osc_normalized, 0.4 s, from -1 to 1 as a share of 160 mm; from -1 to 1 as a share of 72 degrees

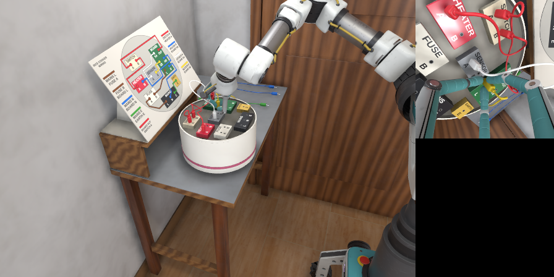R 667 -150 944, 30 -46 -84, 40 -74 54, 9, tips 0 -10 200, 10 4 200, -10 5 201. Base. Camera 351 764 1553, 29 -73 -61, -94 -32 -7

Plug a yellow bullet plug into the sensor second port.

[0.000, 0.000, 0.000, 0.000, 0.000, 0.000, 1.00, 0.000, 0.000, 0.000, -0.008, 0.007, 0.000, 0.007, -0.004, -0.003, 0.000, 0.000, 0.000]
